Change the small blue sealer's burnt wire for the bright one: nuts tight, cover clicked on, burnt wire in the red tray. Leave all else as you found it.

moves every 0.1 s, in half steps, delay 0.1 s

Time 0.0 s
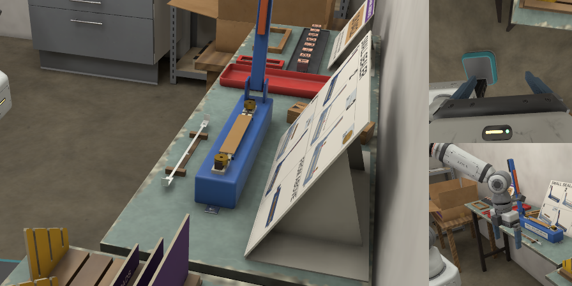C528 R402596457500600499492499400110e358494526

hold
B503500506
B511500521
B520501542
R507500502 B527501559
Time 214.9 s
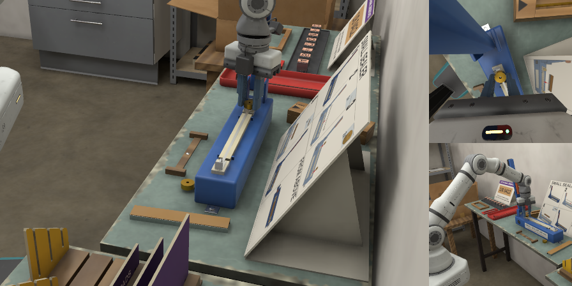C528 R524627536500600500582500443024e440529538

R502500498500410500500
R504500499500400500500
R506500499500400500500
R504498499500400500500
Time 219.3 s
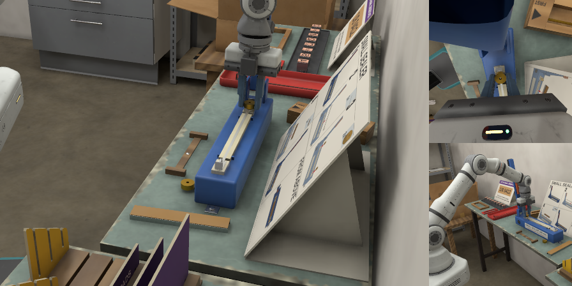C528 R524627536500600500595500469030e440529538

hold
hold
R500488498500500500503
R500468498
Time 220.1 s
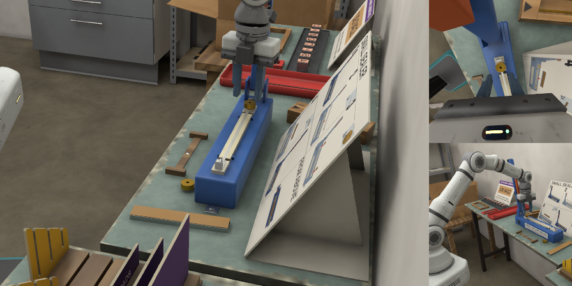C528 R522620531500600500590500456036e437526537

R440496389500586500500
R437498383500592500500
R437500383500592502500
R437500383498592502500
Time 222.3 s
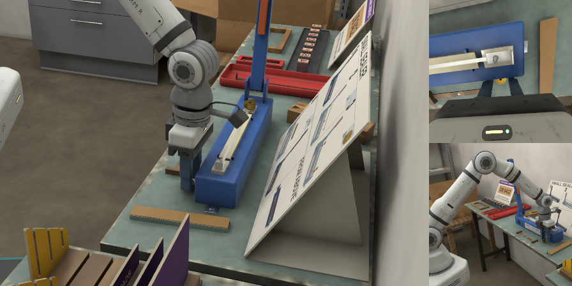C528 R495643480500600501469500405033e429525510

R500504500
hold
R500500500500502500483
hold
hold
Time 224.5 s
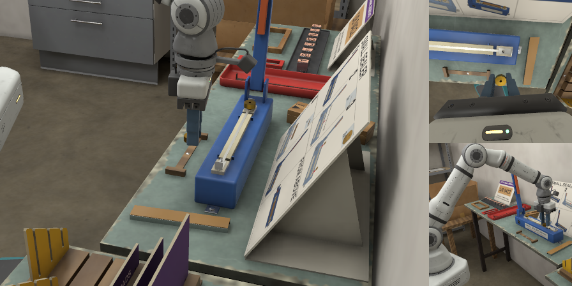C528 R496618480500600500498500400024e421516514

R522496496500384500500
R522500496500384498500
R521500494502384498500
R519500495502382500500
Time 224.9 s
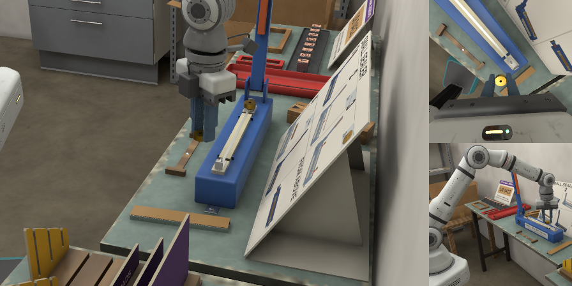C528 R500617479500600500568500427024e424518513

R519498495500382500500
R520498497500386498500
R518498497500394498500
R517500495500408498500
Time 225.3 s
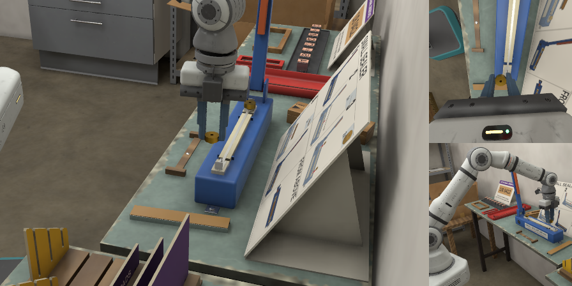C528 R504616478500600500600500498024e426521512

R513500496500422500500
R510498498500442500500
R506498499500458500500
R504500499500478500500
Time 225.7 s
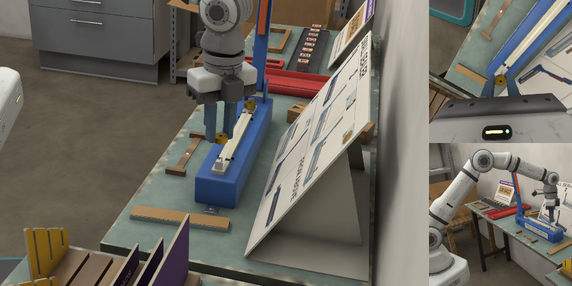C528 R507616478500600500586500551024e428523512

hold
hold
hold
R498512500
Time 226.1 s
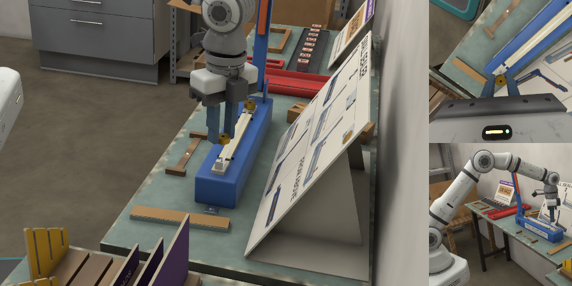C528 R508617477500600500581500559024e429523512

R498526498
R498534498
R498528500
R498522500
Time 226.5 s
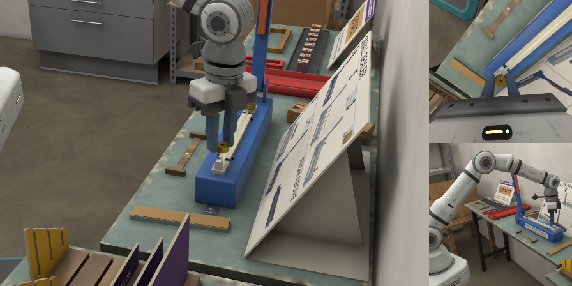C528 R507622477500600500581500559024e430525511

R500518500
R500516500
R500512500
R500510500
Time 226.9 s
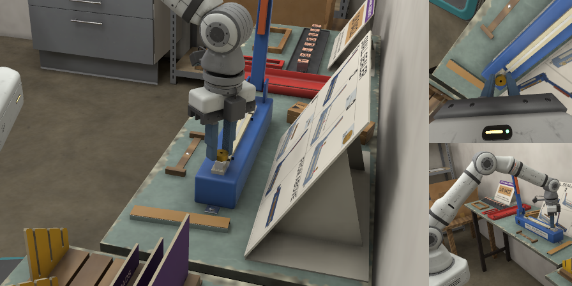C528 R507625477500600500581500559024e431526511

R500508500
hold
hold
R500502500500548500506
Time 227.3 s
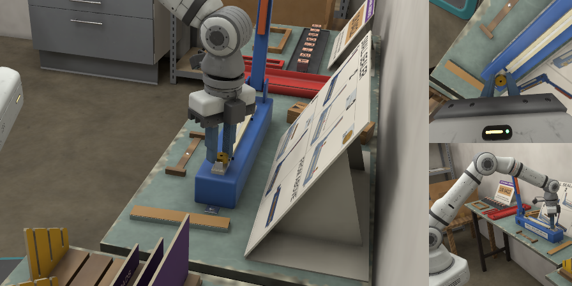C528 R508626477500600500581500559024e431527510

R502502502500598500500
R504502501500628500500
R504502499500626500500
R502502500500598500500
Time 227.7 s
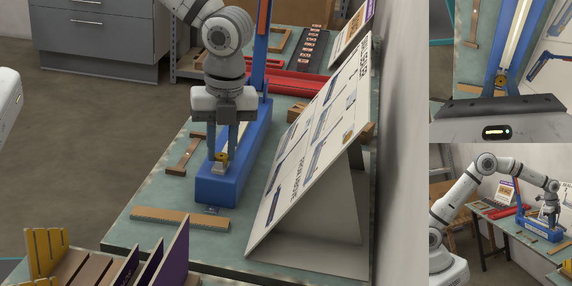C528 R508626478500600500599500489024e432527510

R502502498500568500500
R500502498500548502500
R500502498500544502500
R500502498500544500500
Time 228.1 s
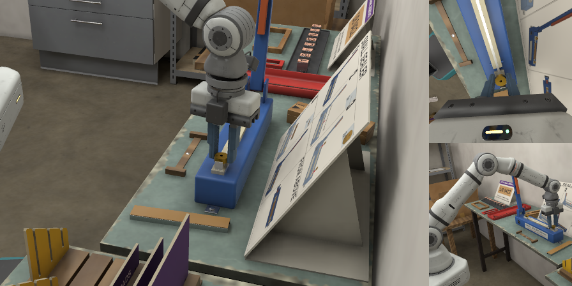C528 R509626477500600500587500451024e432527510

R500502498500550500500
R500502498500576502500
R499502496500590502510
R498502498500528502505
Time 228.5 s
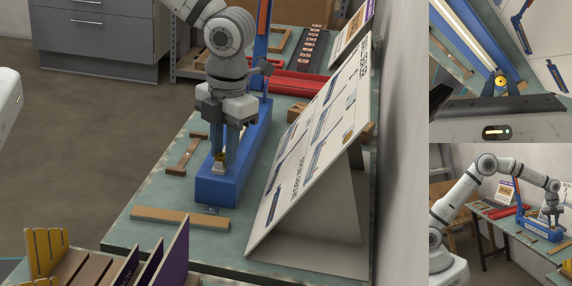C528 R509626477500600500555500417024e432528510

R496500503500440500500
R497498505500384500500
R495498505500370500500
R494498501500368500500
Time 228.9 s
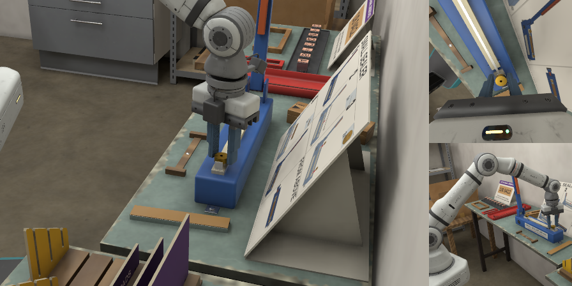C528 R509627478500600500587500451029e432527510

R494498499502368498500
R496498499502370498500
R496498499500386500490
R498498500500470500500
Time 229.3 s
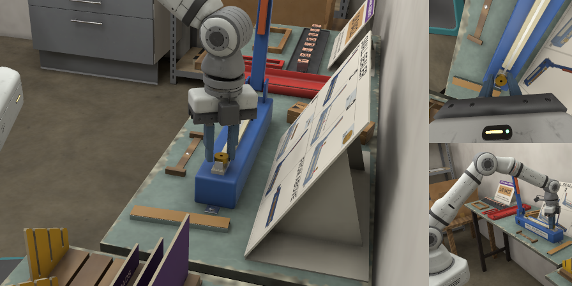C528 R508626477500600500593500537029e431527510

R502498502500562500500
R504500499500618500500
R504500499498630500500
R504500497498632502500
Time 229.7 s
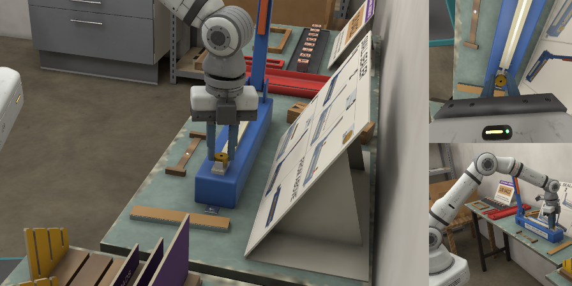C528 R508626478500600500600500499024e432527510

R503500495500632502500
R501500496500630502500
R501500496500614502510
R498500498500532502505
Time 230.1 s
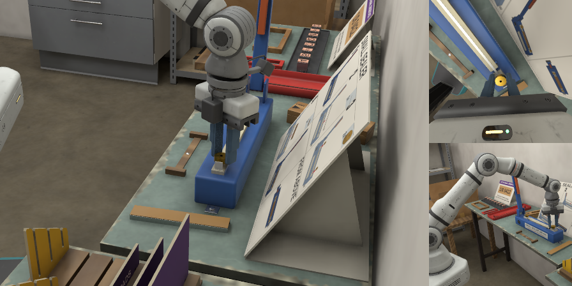C528 R510626477500600500556500417025e432528510

R496500501500440500500
R494500503500382500500
R494500503500370500500
R494500503500370500500
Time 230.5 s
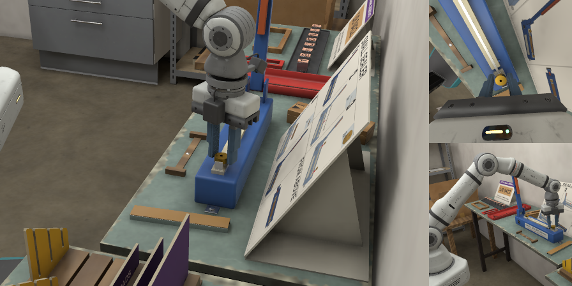C528 R509626477500600500587500451029e432527510

R494498501500370498500
R494498499502370498500
R496498499502386500490
R500500500500468500500
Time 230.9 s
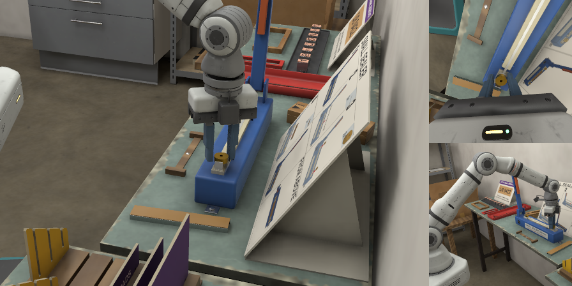C528 R507626477500600500589500545029e431527510

R502500502498560500500
R504500501498618500500
R504498499500630500500
R504498499500632500500
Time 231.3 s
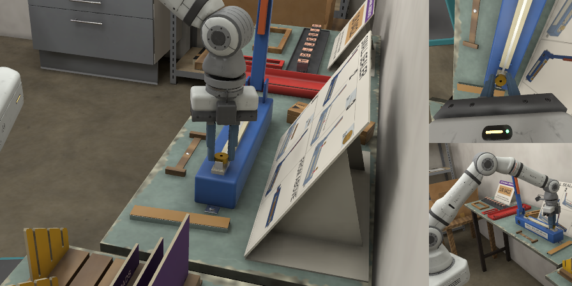C528 R508626478500600500600500499025e432527510

R504498497500630502500
R503498495500630502500
R501498496500614502510
R498498498500532500505
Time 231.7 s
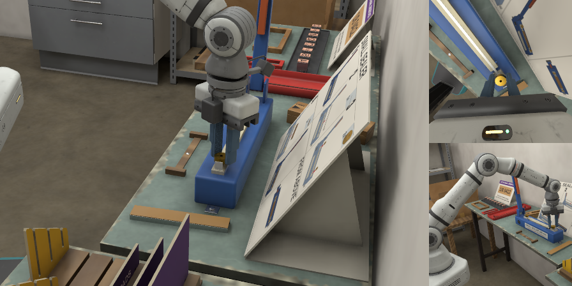C528 R509626477500600500562500422025e432528510

R496498503500440500500
R494498503500382500500
R494500503500370500500
R494502503500368500500
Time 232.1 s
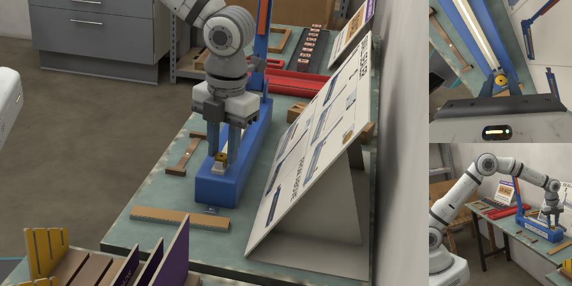C528 R509626477500600500592500461030e432527510

R494500501500370500500
R494500499502370500500
R495498497502378500500
R496498499500418498500
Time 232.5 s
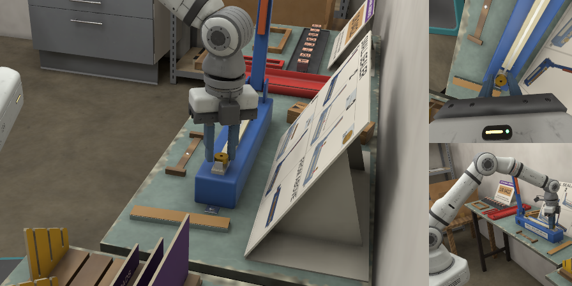C528 R508627477499600500593500537030e432527510

hold
R500500502500494500500
R500500500
hold
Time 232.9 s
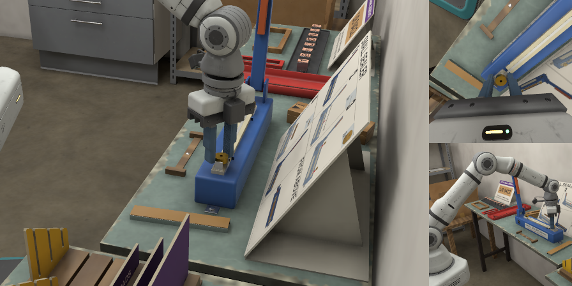C528 R507626477500600500580500559030e431527510

R500500500500528500490
R504500499500574500500
R506500501500612500500
R504500499498628500500
